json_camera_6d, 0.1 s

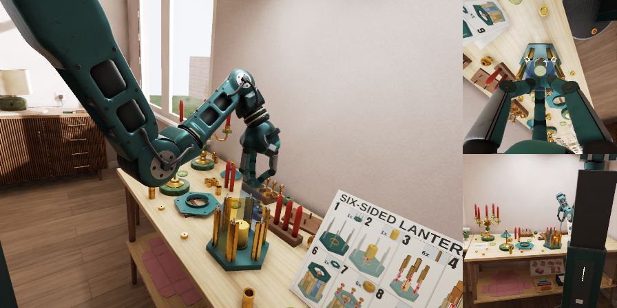R 59 72 626, -9 93 35, -92 -21 32, 0, tips 0 -6 151, 6 3 152, -9 5 152. Base. Camera 544, 9 -94 -33
{"arm": {"position": [0.059, 0.072, 0.626], "rotation": [-0.370, 0.299, -0.880, -0.925, -0.212, 0.317], "gripper": 0.000, "thumb": [0.000, -0.006, 0.151], "index": [0.006, 0.003, 0.152], "middle": [-0.009, 0.005, 0.152]}, "base": [0.000, 0.000, 0.000]}

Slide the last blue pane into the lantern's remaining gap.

{"arm": {"position": [0.057, 0.082, 0.628], "rotation": [-0.377, 0.306, -0.874, -0.925, -0.179, 0.336], "gripper": 0.019, "thumb": [0.000, 0.013, 0.139], "index": [-0.019, -0.011, 0.132], "middle": [0.017, -0.010, 0.133]}, "base": [0.000, 0.000, 0.000]}
